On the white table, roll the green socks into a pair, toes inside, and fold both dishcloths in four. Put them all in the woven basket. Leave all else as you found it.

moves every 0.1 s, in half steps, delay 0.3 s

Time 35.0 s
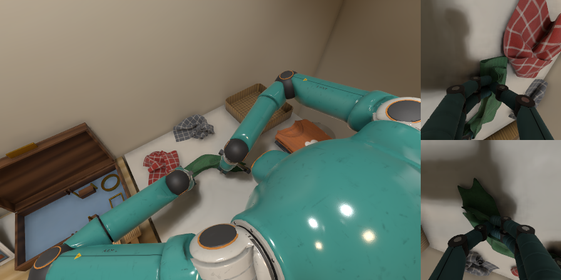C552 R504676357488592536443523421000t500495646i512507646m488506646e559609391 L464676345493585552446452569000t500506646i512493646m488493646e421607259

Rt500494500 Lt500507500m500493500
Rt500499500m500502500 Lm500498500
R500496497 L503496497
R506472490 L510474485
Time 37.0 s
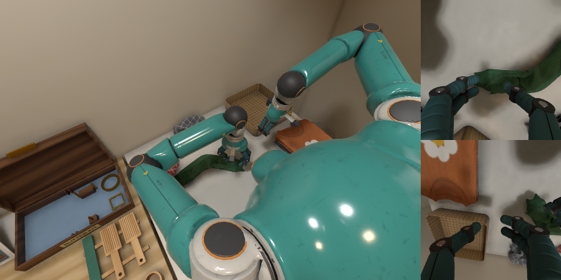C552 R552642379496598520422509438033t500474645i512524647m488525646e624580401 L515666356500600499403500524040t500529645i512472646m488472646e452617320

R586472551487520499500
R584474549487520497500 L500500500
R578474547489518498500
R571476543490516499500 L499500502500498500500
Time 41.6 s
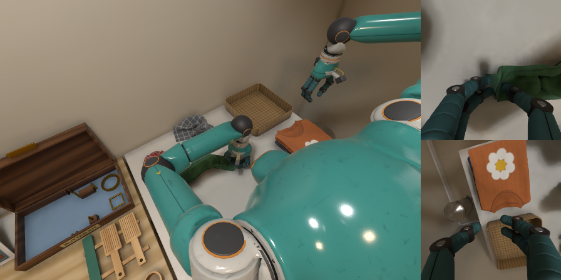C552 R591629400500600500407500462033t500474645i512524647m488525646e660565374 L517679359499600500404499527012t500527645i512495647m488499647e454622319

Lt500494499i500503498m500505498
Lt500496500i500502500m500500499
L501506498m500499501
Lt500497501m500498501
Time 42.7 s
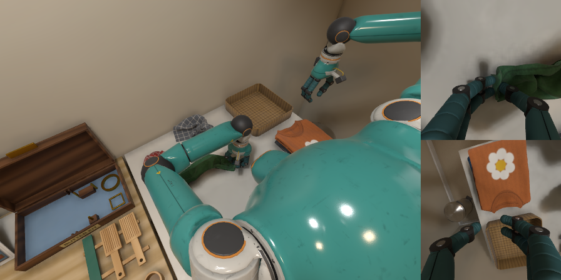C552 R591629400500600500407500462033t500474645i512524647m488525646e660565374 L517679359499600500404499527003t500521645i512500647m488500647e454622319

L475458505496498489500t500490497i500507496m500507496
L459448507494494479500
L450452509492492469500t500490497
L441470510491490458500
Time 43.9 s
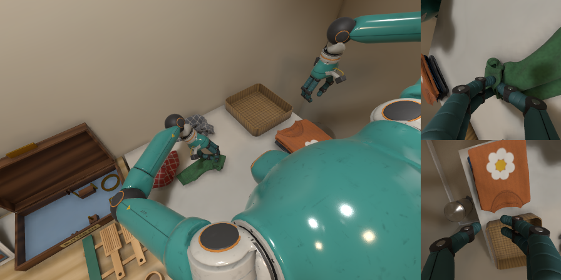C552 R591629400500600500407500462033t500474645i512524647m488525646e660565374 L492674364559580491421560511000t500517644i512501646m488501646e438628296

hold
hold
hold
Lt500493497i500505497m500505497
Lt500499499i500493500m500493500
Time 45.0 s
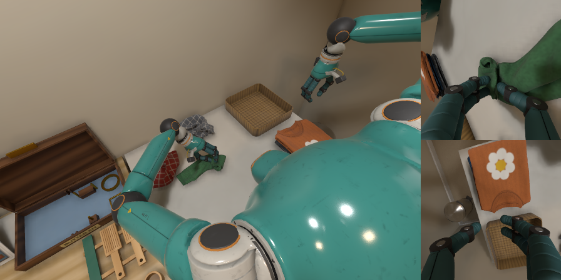C552 R591629400500600500407500462033t500474645i512524647m488525646e660565374 L491675364561579492422562511019t500522645i512485646m488485646e438629295

L490492502
L475478505
L475458505501502514500
L493438502504502538500
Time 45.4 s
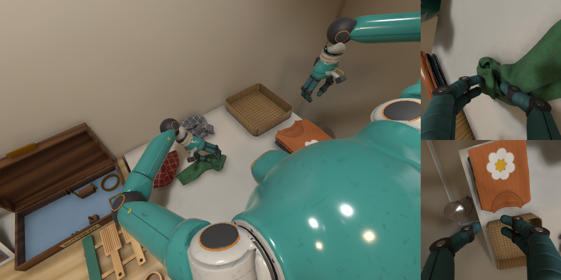C552 R591629400500600500407500462033t500474645i512524647m488525646e660565374 L491675364561579492422562511031t500525646i512476646m488476646e438628295

L518436497507502556500
L542448494510506562500
L558464492510508564500
L567480490510510564500
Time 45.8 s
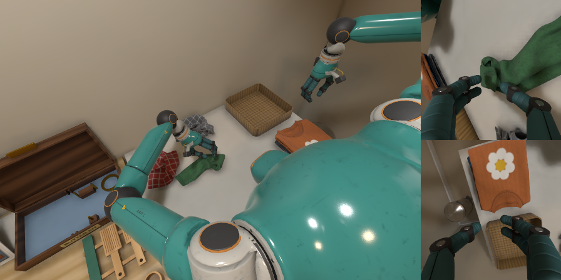C552 R590629400500600500407500462033t500474645i512524647m488525646e660565374 L487665364545589494412545512032t500525646i512476646m488476646e434617299

L570496489510508564500
L569510488512502563500e594448603
L564518487511500557500e605432596
L556520488509500550500e612438581
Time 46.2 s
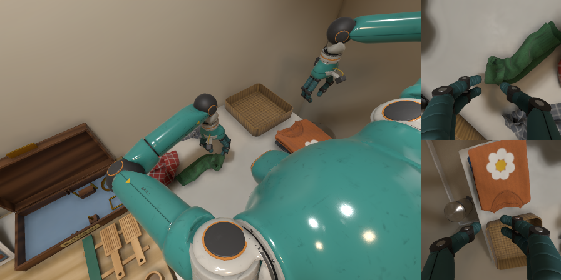C552 R591629400500600500407500462033t500474645i512524647m488525646e660565374 L499659362497600501402497520032t500525646i512476646m488476646e445607318

L538518490507500535500e587462552
Le541484520
L503502500
hold
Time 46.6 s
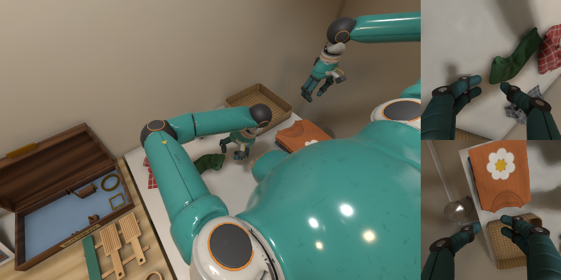C552 R591629400500600500407500462033t500474645i512524647m488525646e660565374 L511662360457590509412456519032t500525646i512476646m488476646e468595335

L500500500
L490510505499496502500t500504500i500496500m500496500
L470532513500492506500
L456548517502490504500
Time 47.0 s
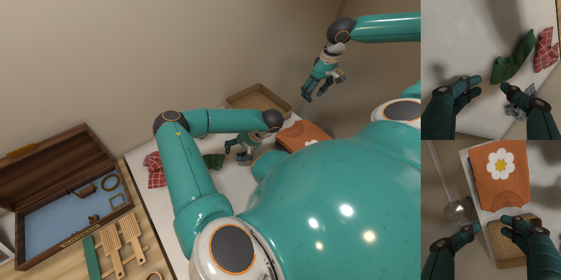C552 R590629400500600500407500462033t500474645i512524647m488525646e660565374 L512663360454588510414453518032t500525646i512476646m488476646e469594335

L454552516500492503500
L458548511500496503500
L465540507
L475526505
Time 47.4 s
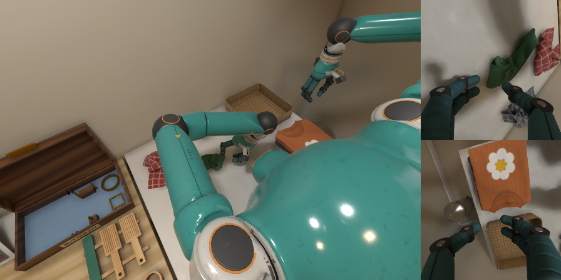C552 R591629400500600500407500462033t500474645i512524647m488525646e660565374 L505670363451587507414451513039t500529646i512472646m488473646e466599334

hold
hold
hold
Li500499501
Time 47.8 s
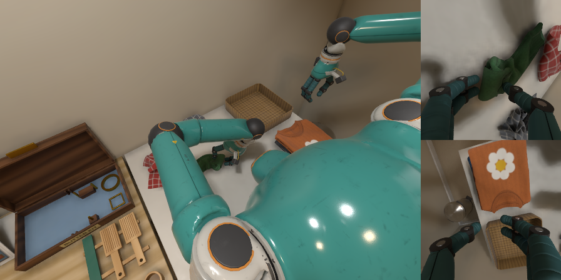C552 R591629400500600500407500462033t500474645i512524647m488525646e660565374 L499677364450586507414450512039t500529646i512473646m488473646e463601332

Lt500494500i500504501m500504501
hold
Li500504501
Lt500494500i500505500m500505500
Lt500494500i500506500m500505500
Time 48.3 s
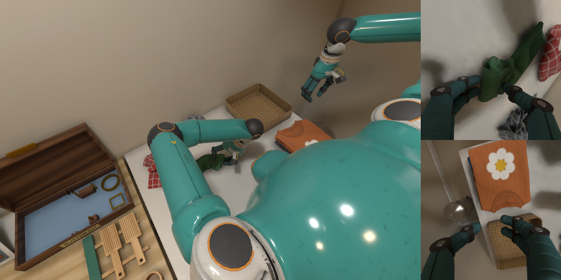C552 R591629400500600500407500462033t500474645i512524647m488525646e660565374 L499677364450587507414450512032t500525646i512476647m488476647e463601332

Lt500494500i500506500m500506500
Lt500494500i500506500m500505500
Lt500494500i500506500m500505500
Lt500494500i500506500m500506500
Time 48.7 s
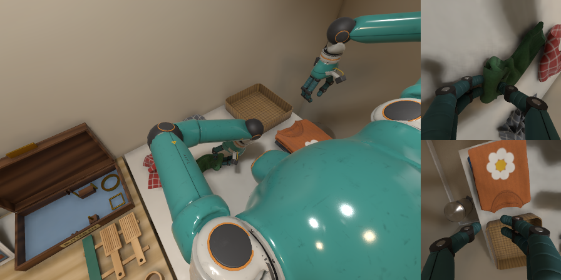C552 R591629400500600500407500462033t500474645i512524647m488525646e660565374 L499678364450586507414450512020t500519646i512481647m488481647e463601332

Lt500494500i500506500m500506500
Lt500494499i500507499m500506499
Lt500493499i500507499m500506499
Lt500493499i500507499m500506500
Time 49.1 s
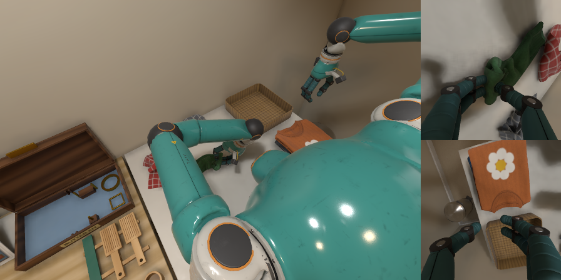C552 R591629400500600500407500462033t500474645i512524647m488525646e660565374 L499677364450586507414450512010t500513646i512487647m488487647e463601332

Lt500495499i500506499
Lt500498499i500507499m500506500
Li500508499m500508499
Li500508499m500509499
Lt500495498i500504498m500504498
Lt500489496i500506497m500506497
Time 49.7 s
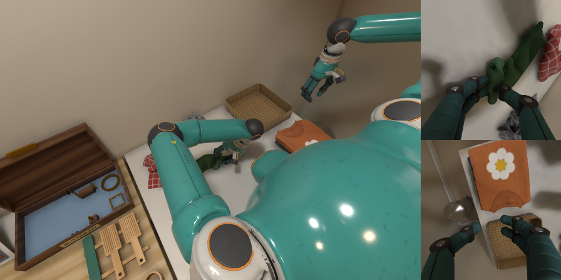C552 R591629400500600500407500462033t500474645i512524647m488525646e660565374 L499677364450586507414450512004t500512647i512491648m488491648e463601332

Lt500484494i500509495m500509495
Lt500482493i500512495m500512495
hold
L496490499499498489500
L487468497498492469500
L476452495495488454500
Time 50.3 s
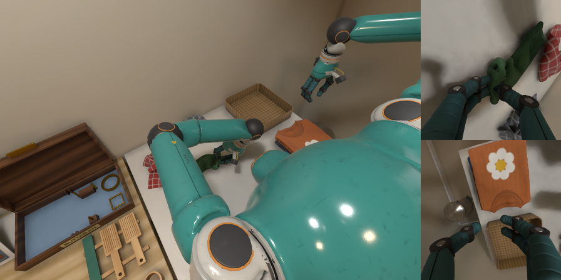C552 R591629400500600500407500462033t500474645i512524647m488525646e660565374 L499677364450586507414450512002t500512647i512493648m488493648e463601332

L468450494498482445500
L464456493499478441500
L461464490500474442500
L457480489503470444500
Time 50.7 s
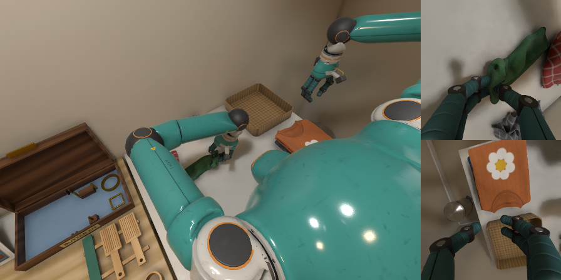C552 R591629400500600500407500462033t500474645i512524647m488525646e660565374 L495669363479598502402479504001t500511647i512493648m488493648e446598320

L454500486507466446500
L452518485510464445500
L453532483515466447500
L455542485515470452500
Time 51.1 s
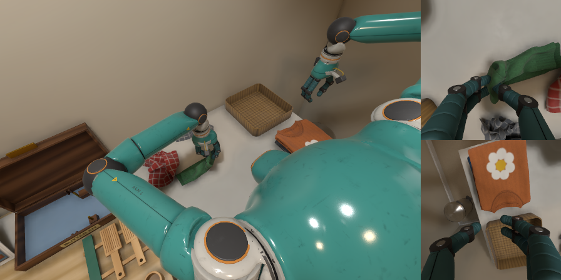C552 R591629400500600500407500462033t500474645i512524647m488525646e660565374 L487664361522597505404522483001t500510647i512493648m488492648e429601298

L459548486514474462500
L471540491511480475500m500513494
L488520495505490488500
L498504499
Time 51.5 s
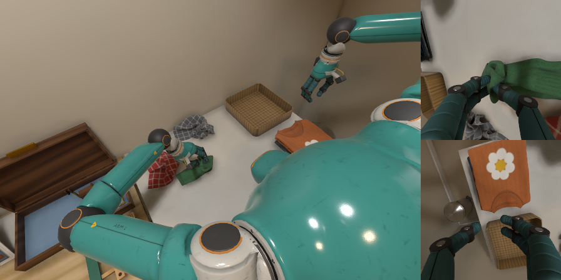C552 R591629400500600500407500462033t500474645i512524647m488525646e660565374 L478672358552582523425557467000t500510647i512492648m488492649e423612274

hold
hold
hold
Li500512494
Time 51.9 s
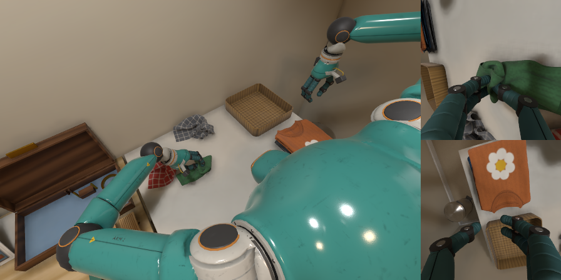C552 R591629400500600500407500462033t500474645i512524647m488525646e660565374 L476675357555579527429561465000t500510647i512492648m488492649e423614271

Lt500493496i500506496m500506496
Lt500505498i500493498m500493498
Lt500514499i500485498m500485498
Lt500515500i500484499m500484499
Lt500514500i500485500
Lt500506500i500494500m500494500
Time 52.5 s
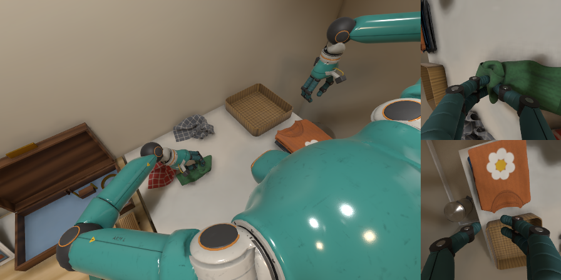C552 R591629400500600500407500462033t500474645i512524647m488525646e660565374 L476675357555579527429561465009t500514645i512487647m488487647e423614271

Lt500501500
L498498499i500501500
L485488493t500497500i500502500m500503500
L475474489500500503500t500494498i500504499m500506499
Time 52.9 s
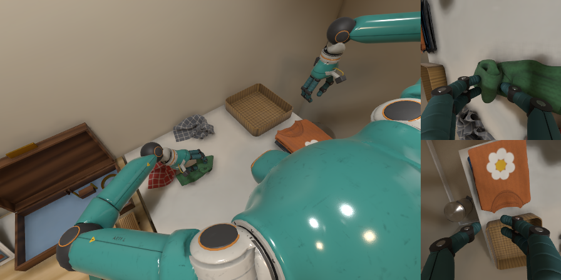C552 R591629400500600500407500462033t500474645i512524647m488525646e660565374 L476675357555579527429561465034t500526645i512475646m488476647e423614271

L484456491490500518500t500501500i500501500m500501500
L497442497483502535500t500502500m500499500
L515444507482512545500t500503501
L528456514482520548500m500498500
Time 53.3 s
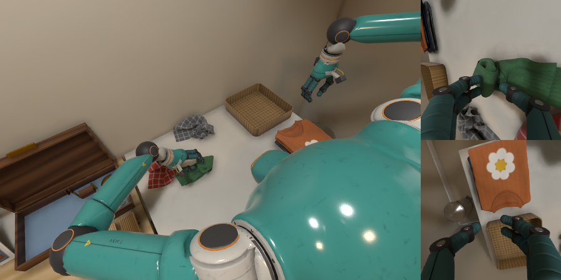C552 R590629400500600500407500462033t500474645i512524647m488525646e660565374 L472669355550583525426556463026t500522645i512478646m488479646e422609270

L537470516482526548500e528456611
L544480517482528548500
L549490516484526549500i500499500
L552498516485522551500
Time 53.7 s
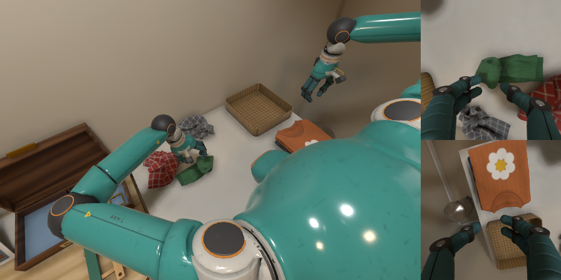C552 R591629400500600500407500462033t500474645i512524647m488525646e660565374 L477660357520598509407521469031t500525646i512477646m488477646e425597289

L555508513487514555500
L556516512490504555500
L552520511492500549500
L544520507493500539500e594496571
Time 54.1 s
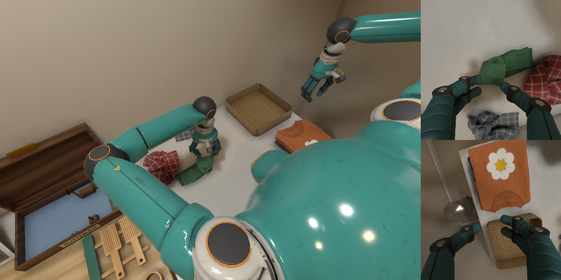C552 R591629400501600500407501462033t500474645i512524647m488525646e660565374 L487659360481598497403480484031t500525646i512476646m488476646e440592315

L526512504497500521500e557490539
hold
hold
hold
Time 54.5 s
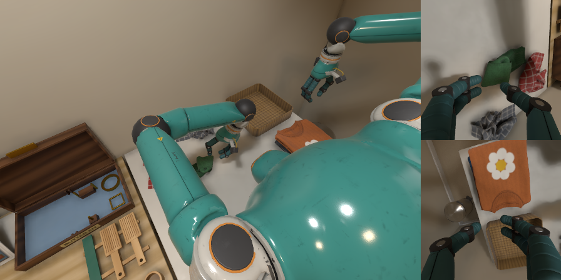C552 R591629401500600500407500462033t500474645i512524647m488525646e660565374 L496663362453588493413453486031t500525646i512476646m488476646e460592331

L490524502499510502500t500504500i500496500m500496500
L479548503498516506500
L472554502499512504500
L470548501500506503500
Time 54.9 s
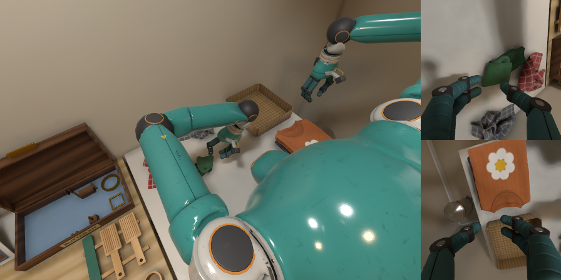C552 R591629400500600500407500462033t500474645i512524647m488525646e660565374 L495665362453588494413452488032t500525646i512476646m488476646e459592331

L469540499
L474530499
L486516498
L496506499
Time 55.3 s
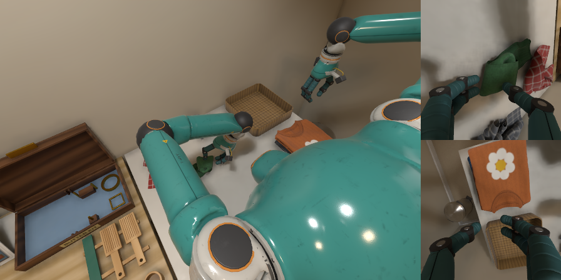C552 R591629400500600500407500462033t500474645i512524647m488525646e660565374 L488675362450586496414450494039t500529646i512472646m488472646e458598329

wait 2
Lt500495500i500504501m500504501
hold
Lt500495500
Lt500495500i500505500m500505500
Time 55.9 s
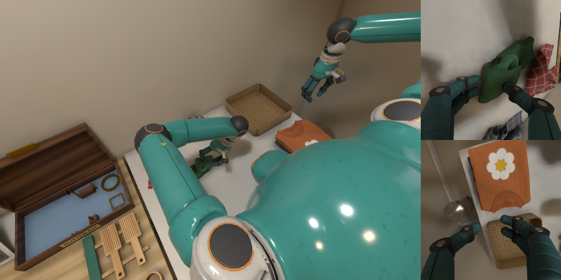C552 R591629400500600500407500462033t500474645i512524647m488525646e660565374 L487677362450587496414450493038t500529646i512473646m488473646e456599328

Lt500495500i500505500m500506500
Lt500495500i500506500
Lt500495500i500505500m500506500
Lt500495500i500505500m500506500
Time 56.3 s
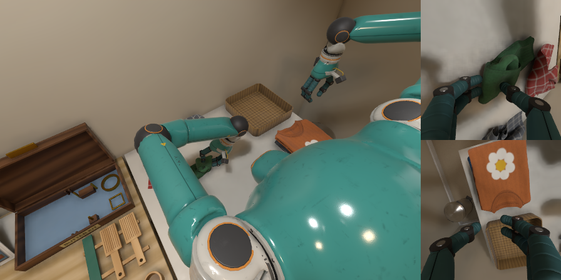C552 R591629400500600500407500462033t500474645i512524647m488525646e660565374 L486678362450586496414450493027t500523646i512478647m488478647e456599328

Lt500495500i500506500m500506500
Lt500495500i500506500m500506500
Lt500495500i500506500m500506500
Lt500494500i500506500m500506500
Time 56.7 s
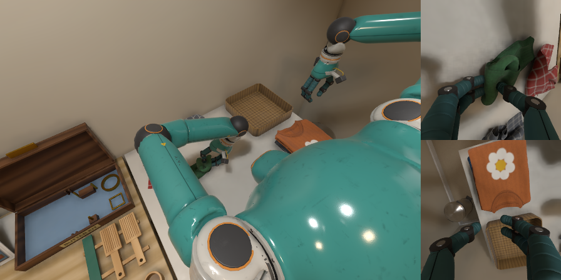C552 R591629400500600500407500462033t500474645i512524647m488525646e660565374 L486677362450586496414450493015t500517646i512484647m488485647e457599328

Lt500494500i500506500m500506500
Lt500494499i500506499m500507499
Lt500493499i500507499m500508499
Lt500497499i500508499m500508499
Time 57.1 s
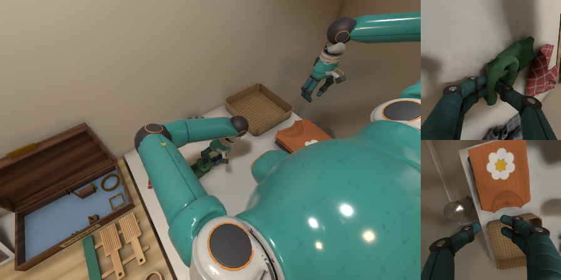C552 R591629400500600500407500462033t500474645i512524647m488525646e660565374 L486677362450586496414450493005t500512646i512490647m488490648e457599328

hold
Lt500494498i500504498m500505498
Lt500488495i500507496m500508496
Lt500484494i500510495m500511495
Lt500483493i500512495m500513494
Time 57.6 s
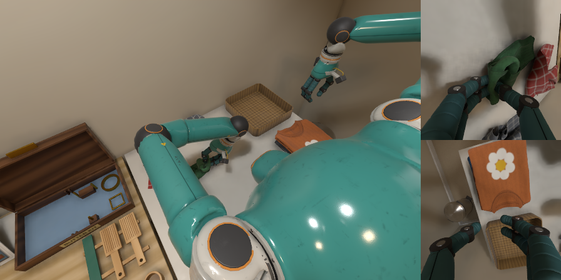C552 R591629400500600500407500462033t500474645i512524647m488525646e660565374 L486677362450586496414450493003t500513648i512493648m488494649e457599328

hold
L495488496502498489500t500484493
L488468492503492469500
L478452489507484453500
R498500499 L470448482510478445500
L466456478513474442500
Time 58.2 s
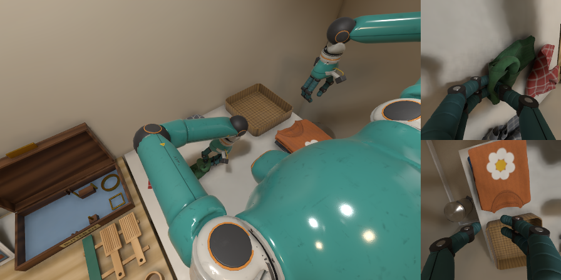C552 R591629401500600500407500462033t500474645i512524647m488525646e660565374 L486676362456590496411456492001t500511647i512493648m488494648e450596324

L463466476514468444500
L460480473517464446500
L458498469520462449500e443510361
L457518468525462450500e459514358
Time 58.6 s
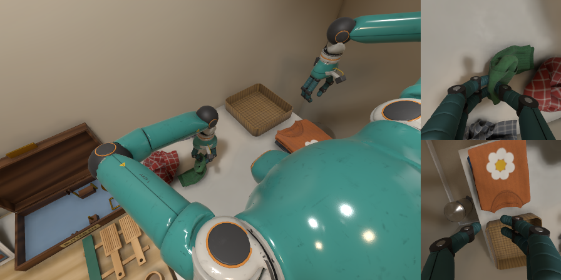C552 R591629400500600500407500462033t500474645i512524647m488525646e660565374 L480666358497600500404497473001t500511647i512492648m488494648e430594300

L457532468528460453500
L461544469527464460500
L467548471526468467500
L475538481518478479500
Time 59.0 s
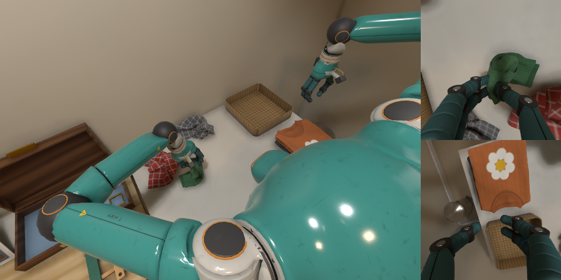C552 R591629400500600500407500462033t500474645i512524647m488525646e660565374 L472666352532592521422538451000t500510647i512492648m488494648e420597270

L487518491508490491500m500513494
hold
hold
hold
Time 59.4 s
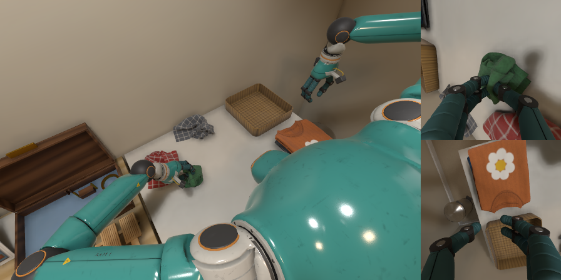C552 R591629400500600500407500462033t500474645i512524647m488525646e660565374 L465675347544579542443561445000t500510646i512492648m488494648e420601255

hold
Lm500512494
Lt500493496i500505496m500505496
Lt500505498i500493498m500493498
Lt500514499i500485498m500484498
Lt500516500i500484499m500483499
Li500487500m500486500
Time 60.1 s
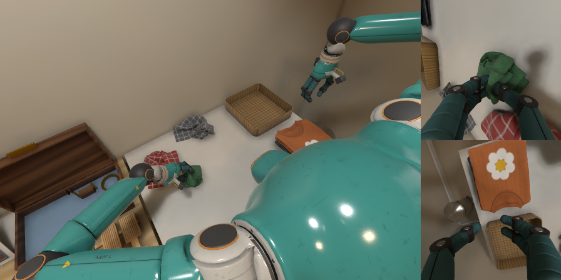C552 R591629400500600500407500462033t500474645i512524647m488525646e660565374 L466675347544579543443561445001t500510646i512491648m488492648e420601255

Lt500507500i500494500m500494500
Lt500504500i500499500
L498498499
L489488488t500501500m500501500
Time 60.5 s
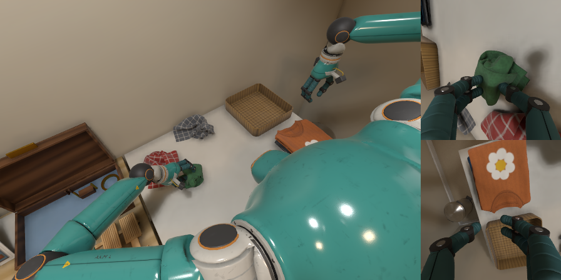C552 R591629400500600500407500462033t500474645i512524647m488525646e660565374 L466675347544579543443561445031t500525645i512476646m488476647e420601255

L480474480497500503500t500496499i500503499m500503499
L486456485484500515500t500491498i500505499m500506499
L501442498472504529500t500489497i500507498m500507498
L512444513469514539500t500501501i500498501m500498501
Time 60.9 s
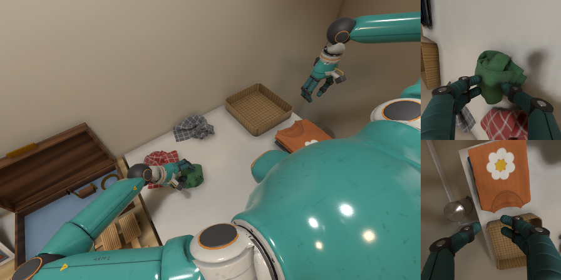C552 R591629400500600500407500462033t500474645i512524647m488525646e660565374 L463672345543580542443560444033t500526645i512476646m488476646e420598252

L522456524469524542500t500505502m500496501
L532470530470530540500
L538480533470532540500
L542490534472530542500e541486645
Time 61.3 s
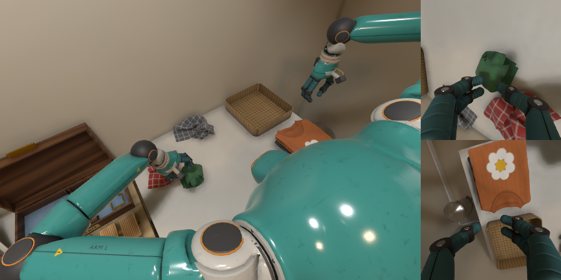C552 R591629400500600500407500462033t500474645i512524647m488525646e660565374 L465661346522595520425530441026t500522645i512478646m488478646e419592267

L548498533472526545500
L552508529472516547500
L551516526475506550500
L548522523481500547500
